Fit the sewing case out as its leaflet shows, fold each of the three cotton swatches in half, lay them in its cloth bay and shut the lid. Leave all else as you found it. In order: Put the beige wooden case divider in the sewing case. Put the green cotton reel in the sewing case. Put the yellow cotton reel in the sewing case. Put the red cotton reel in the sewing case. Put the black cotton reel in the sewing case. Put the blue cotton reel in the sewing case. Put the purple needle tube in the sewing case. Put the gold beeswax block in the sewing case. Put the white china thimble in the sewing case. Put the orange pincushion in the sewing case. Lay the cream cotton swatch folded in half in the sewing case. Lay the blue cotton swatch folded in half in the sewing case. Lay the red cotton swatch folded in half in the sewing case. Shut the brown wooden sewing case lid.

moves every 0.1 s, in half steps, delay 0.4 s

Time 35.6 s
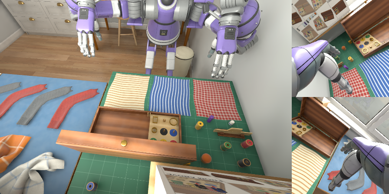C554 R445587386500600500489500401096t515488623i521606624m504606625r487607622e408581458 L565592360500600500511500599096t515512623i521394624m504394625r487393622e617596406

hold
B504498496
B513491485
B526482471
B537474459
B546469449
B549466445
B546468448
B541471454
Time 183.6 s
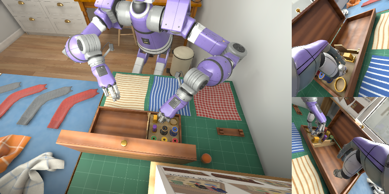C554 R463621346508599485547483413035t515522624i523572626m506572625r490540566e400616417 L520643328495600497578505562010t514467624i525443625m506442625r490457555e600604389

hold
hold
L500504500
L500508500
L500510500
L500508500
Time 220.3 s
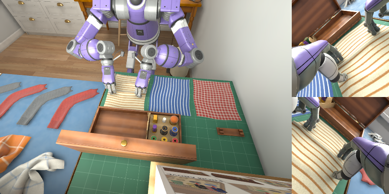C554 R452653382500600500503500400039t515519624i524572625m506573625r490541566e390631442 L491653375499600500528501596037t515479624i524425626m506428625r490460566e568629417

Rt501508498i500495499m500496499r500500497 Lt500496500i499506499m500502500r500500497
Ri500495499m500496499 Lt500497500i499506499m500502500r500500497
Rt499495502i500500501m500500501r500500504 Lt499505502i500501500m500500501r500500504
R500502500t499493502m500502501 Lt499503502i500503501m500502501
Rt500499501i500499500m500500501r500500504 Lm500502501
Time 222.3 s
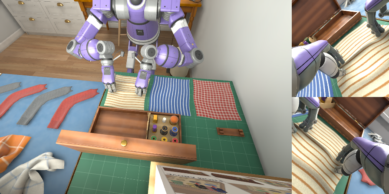C554 R452653381500600500503500400016t515530625i524561626m506561626r490541566e390631442 L491653374500600500528500596012t515467625i524439626m506441625r490459566e568629417

Ri500493499m500494499 Lt500494500i500503499m500505500
R499506498i500493499m500494500 L500506500t500493499m500506499
Rm500495500 Lt500497499i499501500m500505499
Rt500503499i499498499m500499499 Lt501490496i498507498m500505497r500500499
Rt501510498i498497499m499497498r500500499 Lt502483493i498510497m499508495r500500497
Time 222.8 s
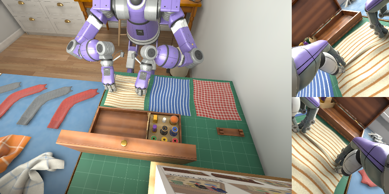C554 R452653380500600500503500400006t515531624i524553626m507553625r490541566e390631442 L491653373499600500528500596000t515461626i524447626m506447626r490459566e567629416

Rt501516496i498494498m499494497r500500497 Lt502478491i498511496m499509494
Rt502518494i498492497m499492496 Lt502479492r500500497
Rt502517494r500500497 Lr500500497
Ri498493497m499492496r500500497
Lm499509496r500500497
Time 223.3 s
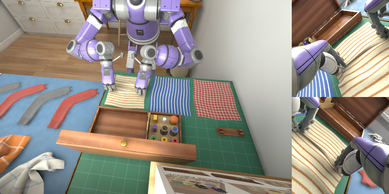C554 R452653380500600500503500400000t515535624i523549625m506548624r490541565e390631442 L491653373500600500528500596000t515460625i524448626m506448625r490459563e567629416

Rt502517494r500500497
Rr500501497 Lr500499497
R499500498 L500502500
R499498498r500501498 L500498500r500499498
R500492500r500501498 L500494500r500499498
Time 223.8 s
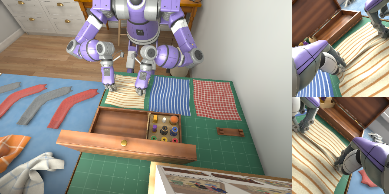C554 R452653380500600500503500400000t515536624i524545624m507548625r490541560e390631442 L491653373500600500528500596000t515459625i525449625m506449625r490459559e567629416

R500488500i497494497 L500490500
R500486500m498491496r500501499 L500486500r500499499
R500486500 L500486500
R500486500 L500486500
R500488500 L500488500
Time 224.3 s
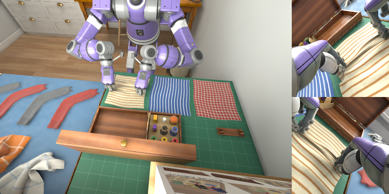C554 R452652380500600500503500400000t515537624i523545624m507548625r490542556e391630441 L491652373500600500528500596000t516459625i525449626m505449625r490458556e567629416

R500488500 L500488500
R500488500 L500488500
R500492500 L500490500
R500494500 L500494500
hold
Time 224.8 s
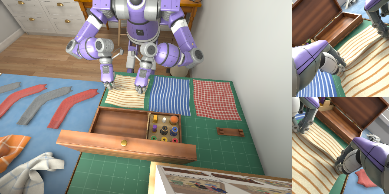C554 R452649380500600500503500400000t515538623i523545624m504547625r490543556e391629440 L491649373500600500528500596000t516459625i525449626m505449625r490457556e567628415

hold
R500498500 L500498500
R500488500497500499500 L500490500
R500476500 L500478500497500499500
R499464498496500500500 L500464500496500500500
R501454497496500500500 L501452497494500502500
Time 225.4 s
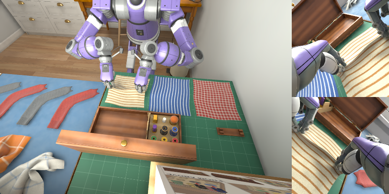C554 R452647380500600500503500400000t515538623i523545624m504547625r490543556e391628439 L491647373500600500528500596000t516459625i525449626m505449625r490457556e566627414

R500448496496500500500 L501448497494500502500
R498448494496500500500 L500450496494500502500
R500450488493500500500 L499450491
R501452483e503472479 L501452487497500502500e496472483
R502454477496500500500 L502454482496500500500
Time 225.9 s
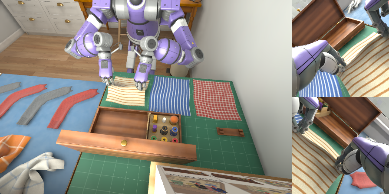C554 R452639379500600496503496400000t515538623i523545624m504547625r490543556e391625436 L491639373499600497528503596000t516459625i525449626m505449625r490457556e565624411

R503454475496500500500 L504454476494500502500
R502460470494500499500 L501458473494500502500
R502464466494500499500 L503462467
R502470458496500500500 L504468462496500500500
R501476454496500500500 L503476457495500503500
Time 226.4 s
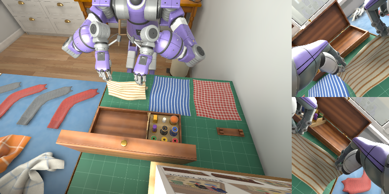C554 R452626375500600492503492400000t515538623i523545624m504547625r490543556e393618430 L491626370498600493528508596000t516459625i525449626m505449625r490457556e564617407

R501480454496500500500 L502482458495500503500
R499488462496500500500 L502488463
R499492469 L501492468497500499500
R500496478497500499500t502515495 L500496478497500499500
R500498488 L500498488
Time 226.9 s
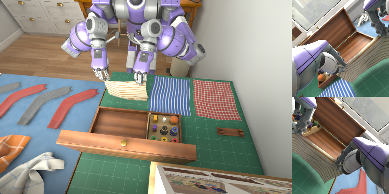C554 R453617365500599488503488401000t515538623i523545624m504547625r490543556e397614425 L492618360496599489528512595000t516459625i525449626m505449625r490457556e562613405

hold
L502500499498500501500
R500500500
hold
hold
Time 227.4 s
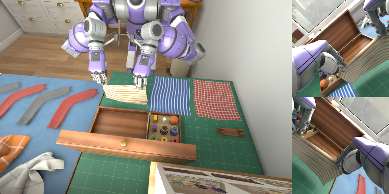C554 R453616359500599486503486401000t515539624i523545624m504547625r490543556e399613423 L492616354496599487528513595000t516459625i525449626m505449625r490457556e561611404

hold
hold
hold
hold
hold
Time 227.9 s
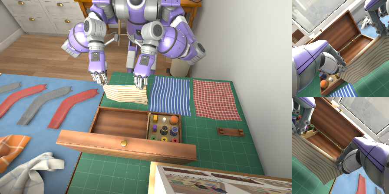C554 R453616359500599486503486401000t515539624i523545624m504547625r490543556e398613423 L492616354496599487528514595000t516459625i525449626m505449625r490457556e562612405

hold
hold
hold
hold
hold
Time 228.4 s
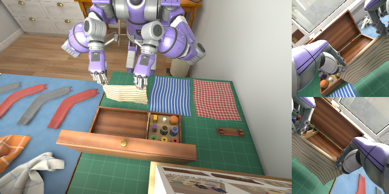C554 R453616359500599486503486401000t515539624i523545624m504547625r490543556e398613423 L492616354496599487528514595000t516459625i525449626m505449625r490457556e562612405

hold
hold
hold
hold
hold
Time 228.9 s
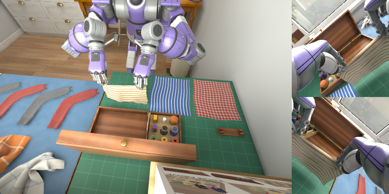C554 R453616359500599486503486401000t515539624i523545624m504547625r490543556e398613423 L492616354496599487528514595000t516459625i525449626m505449625r490457556e562612405

hold
R499504491 L499504491
R497510481 L497510481
R498516471497500499500 L496518472498500501500
R496520464 L496520464
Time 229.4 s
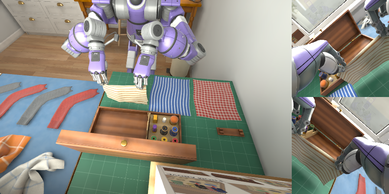C554 R453616359500599486503486401000t515539624i523545624m504547625r490543556e398613423 L492616354496599487528514595000t516459625i525449626m505449625r490457556e562612405

R497522462496500500500 L495522463496500500500
R496522460496500500500 L494522461
R495522463496500500500 L497522462496500500500
R494522461496500500500 L497520462497500502500e497502499
R497522462494500499500 L497522462497500502500
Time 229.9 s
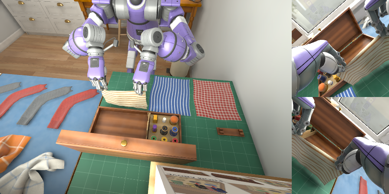C554 R452620351500599484502484401000t515539624i523545624m504547625r490543556e400614423 L491620346496599485528515595000t516459625i525449626m505449625r490457556e560613404

R497520462 L496520460494500502500
R496522460496500500500 L496522460
R494522461496500500500 L494522461494500502500
R495522463494500499500e505500497 L495522463
R495522463494500499500 L498522463497500502500
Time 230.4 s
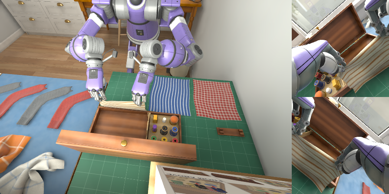C554 R451626341501598481502481402000t515539624i523545624m504547625r490543556e402616422 L490626336495598482528519594000t516459625i525449626m505449625r490457556e558614404

R495522463496500500500 L497524462497500502500
R498524463496500500500 L495526463496500500500
R495526463496500500500 L496526464496500500500
R496526464496500500500 L497526466496500500500
R494526466494500499500 L496528464494498502500
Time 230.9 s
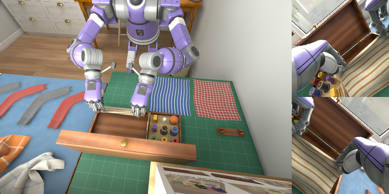C554 R449632330500597478503478403000t515539624i523545624m504547625r490543556e405617421 L489632326493598479528522594000t516459625i525449626m505449625r490457556e554616403

R496528464494500499500 L496528464
R495528467493500500500 L495526467492500503500
R495526467490500499500 L497526466488500503500
R497528469483500499500 L497530466484500505500
R497530469478500500500 L497528466480500506500
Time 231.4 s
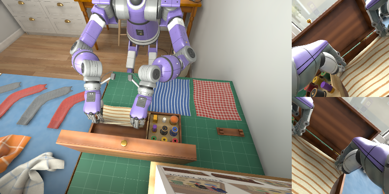C554 R448639320501597474503474403000t515539624i523545624m504547625r490543556e410618419 L488639316493597476527525593000t516459625i525449626m505449625r490457556e549617403

R497532473481500500500 L497528473483500506500
R498528478488500500500 L498526478488500503500
R498522482 L498522482
R499516487 L499518487
R498508494
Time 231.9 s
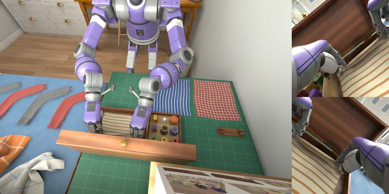C554 R447646312501592461503461408000t515539624i523545624m504547625r490543556e413622420 L487646307489592463526538589000t516459625i525449626m505449625r490457556e546621404

hold
L500502500
hold
Li497508497
Rt501509496i499499499m501497497r500499502 Lt501487495i497504498m500503497r500501502
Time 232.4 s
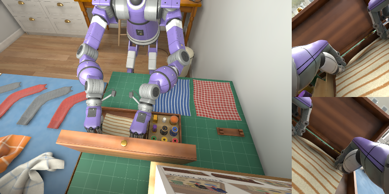C554 R447649309501591459503459409000t515539624i523545624m504547625r490543556e415623419 L487649304489591461526541588000t516459625i525449626m505449625r490457556e544622404

Rt501500499i501509501m501507499r500498506 Lt500500498i499496499m501495499r500501505
Rt500494501i501510501m502513500r500499507 Lt499508499i500490500m501490500r500502509
Rt500492501i502515502m501513500r500499506 Lt499510500i500491500m501490501r500502508
Rt500492502i500513501m501512501r500499505 Lt499510501i500493500m501489502r500501505
Rt500496501i500507501m501511502 Lt500505501i500498500m500488503r500500502
Rt500499500i499501499 Lt500503501m500489503r500500501
Ri500498500m501509503 Lm500491503
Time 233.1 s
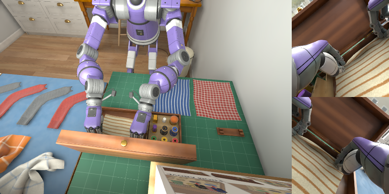C554 R447649309501591459503459409005t515536624i524556625m506555624r490541563e415623419 L487650304489591461526541588005t515464624i524441625m506446623r490459564e544622404

Rm500508503 Lt500503500m500490503
Rm500508503
Rm500509504
Lm501490504
R500502496 L501502494t501497500i499502500m500496502
R500492496m500508503 L500490496t501491498i499505499m500501500r500500498
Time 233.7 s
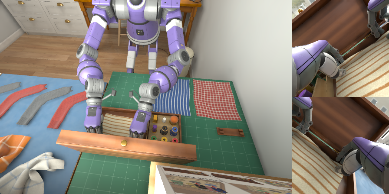C554 R447649309501591459503459409013t515532624i524561626m506560624r490540566e415623420 L487649305489591460526541587013t515468624i524438625m506440624r490460566e544622404

R501474497 L501474497t502485496i499508498m500505498r500500497e507482493
R500454504503500501500 L502454506504500500500t500502501i500498500m500499501r500500501
R503438515504500500500m500503502 L503440515506500498500t499507502m500498501r500500502
R506436527512500500500m500495499e482466490 L505436526512500497500
R508438535519500500500m500493498 L508438535518500495500
R512450545524500501500 L512448545522502493500
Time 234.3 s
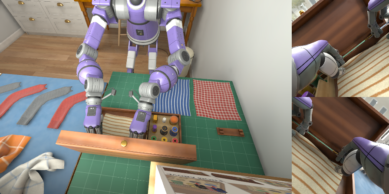C554 R447646309501591459503459409017t515532624i524561626m506567627r490540566e414621419 L487646304489591461526541588000t516458622i523444624m506442624r490460564e545619403

R514458551524500501500 L514456551522500493500
R514464555520500501500 L513464556520500494500
R515468560519500500500 L515468560518500495500
R516476558517500501500 L516476558517500496500
R516484554514500500500 L514484555514500496500e525490503
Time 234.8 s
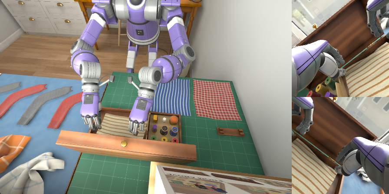C554 R449631319501596473503473404014t515532624i524561626m506562626r490540566e411613417 L489631314492596474527527592014t515467624i523438625m506439625r490460566e549612401

R511492543512500500500 L511492543511500495500
R507496533509500499500 L509496532508500497500
R505498518506500501500 L505498518
R503500508 L503500508503500501500
hold
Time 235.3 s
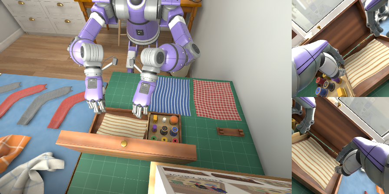C554 R453624334500599486503486401014t515532624i524561626m506562626r490540566e408612417 L493624329497599487528513595014t515468624i523438625m506439625r490460566e556610402

hold
R503514493503496501500t500498501i500502500m500502500 L496512493503504498500t500502500i500498500m500498500
R503528486506490498500t500496501i500504500m500504500 L491526487506506498500t500506500i500494500m500494500
R502544482509488499500t500497500 L486542483508508497500
R501552480508488502500 L485554481508508497500
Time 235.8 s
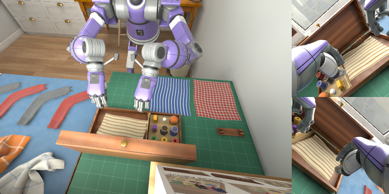C554 R454624337500599489503489401014t515532624i524561626m506562626r490540566e408612417 L494624332497599490528510595014t515468624i523438625m506439625r490460566e557610402

R503558486506490501500 L489558483506506498500
R502562489503494501500e502518506 L493564490503504498500
R501564494 L497564495
R499558498500498500500 L501560497
R500546500 L501548497
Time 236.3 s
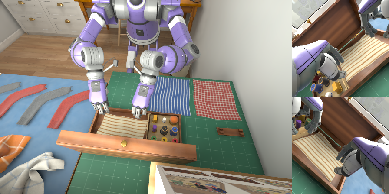C554 R455633334500600495511495401021t515529624i524565626m506566626r490540566e411614417 L491633329499600496533504594025t515473624i523433625m506433625r490460566e552612402

R499530498 L500532500
R500514500 L498514501
R500506500
hold
hold
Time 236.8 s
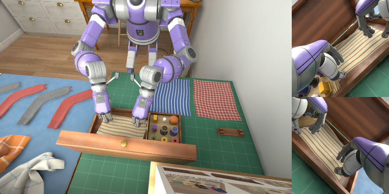C554 R455648333500600496514497401022t515529624i524565626m506566626r490540566e411619419 L491648327499600497535503594026t515473624i523433625m506433625r490460566e551618404

R500504500 L500504500
R501508502 L500508500
R501512502 L500512500
R501512502 L500514500
R500510500 L500512500
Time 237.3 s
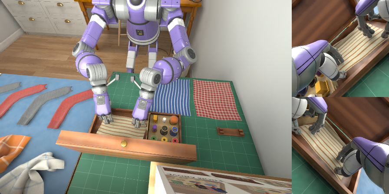C554 R455649333500600496514496401022t515529624i524565626m506566626r490540566e411620420 L491649328499600497535503594026t515473624i523433625m506433625r490460566e551619404

R500512500t500499500 L500512500
hold
hold
hold
R500508500t500501501i500496500m500496500 L502510499t501498500i500502500m500502500
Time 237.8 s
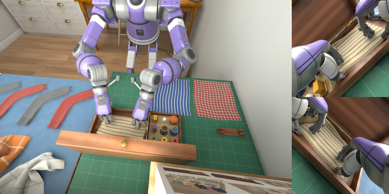C554 R455651333500600496514496401021t515529624i524565626m506566626r490540566e411621420 L490651328499600497535503594025t514473624i523433625m506433625r490460566e551619404

Rt500503501i500494500m500494500 L502508499t501496500i500504500m500505500
R499506498t500504501 Li500505500
Rt501505500i500494500m500494500 Lt500496500i500505500m500505500
R499508498t501507500i500494500m500494500 Lt500495500i500505500m500505500
Rt500507500i500494500m500494500 Li500505500m500505500
Rt500506499i500493499m500494499 L501508497t500494500i500505500m500505500
Rt500507499i500493499m500494499 Lt500493500i500505500m500505500
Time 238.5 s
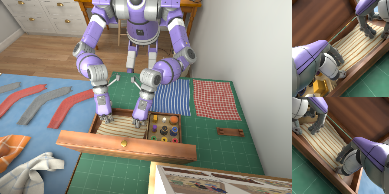C554 R455650333500600496514496401013t515532625i524559626m506560626r490540566e411621420 L491651328499600497535503594020t515472624i523437625m506438625r490460566e551619404

Rt500507499i500494499m500494499 Lt500493499i500505500m500505500
Ri499495499m500494500 Lt500491499i500505500m500505500
Rt500506498i499498499m500497498 Lt500491499i500506500m500505500
Rt501517494i497493497m499492496r500500498 Li500506500m500505500
Rt503527489i496489495m498488493r500500497 Lt500493500i500506499m500505500
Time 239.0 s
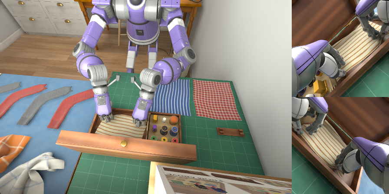C554 R455651333500600496514496401000t515538625i524550625m506552626r490540566e411621420 L491650328499600497535503594009t515469625i524445626m506445625r490460566e551619404

Rt503529487i497490495m498486492 Lt500493500
Rr500500497 Lt501492499
Rr500500497 L501510497500500500500t501491499
Lt501486495i498503499m499506497r500500499
Rr500500497 Lt502477491i497508497m499510494r500500497
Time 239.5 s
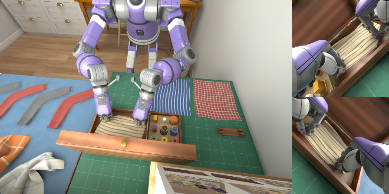C554 R455651333500600496514496401000t513540625i521544623m503550625r490540563e411621420 L491650328499600497535503594000t514462626i524452625m506452626r490460566e551619404

Lt503468486i495513494m498514491
Rr500501497 Lm498513492r500500497
L500508500r500500497
R500504500r500501498 L500504500i494510495r500500497
R499500498r500501498 L499500498r500500497
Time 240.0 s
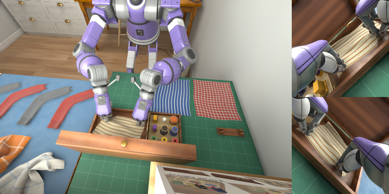C554 R455651333500600496514496401000t512539625i518544623m506550625r490540559e411621420 L491650328499600497535504594000t516458625i524453625m508453625r490460564e551619404

R499494498r500501499 L501492497r500500497
R499486498r500501499 L501486497e504486495
R500482500r500501500 L499482498t502474488r500499497
R500482500 L500482500
R499484498 L500482500
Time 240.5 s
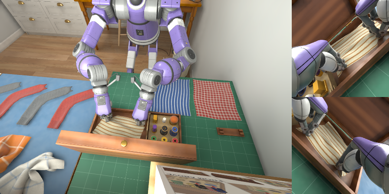C554 R455650333500600496514496401000t513538625i518544623m506549625r490542556e411620420 L491650328499600497535503594000t516454624i526453625m506453625r490460559e551619404

R499484498 L501482497t499504500i498497501m501496500r500499500
R502488499 L501488497r500500504
R502490499 L500492500t499503500r500501506
Lt500492497i497504498m500503498r500501504
Lt500491497r500499497
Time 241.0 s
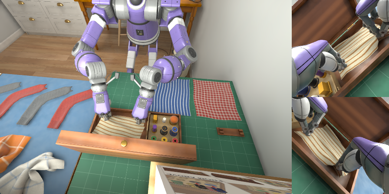C554 R455646333500600496514496401000t513538625i518544623m506549625r490543556e411618419 L491645327499600497535503594000t516454624i526452625m506453625r490458557e552616403

Lt500497499i499502499m499500500r500500497
Lt500499499i500501499m499499500r500499499
Lr500500502
Lt500498498i499502499r500500502
hold
